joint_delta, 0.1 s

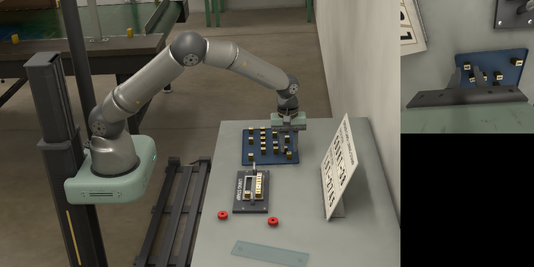R joints 13 46 35 90 -31 54 120, 605 103 45, 0 0 -100, -100 -4 0, 30. Torso joints 463. Base. Camera 596 -1552 977, -15 87 -46, 99 12 -9

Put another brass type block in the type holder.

R496509493503496488503500 B500500500
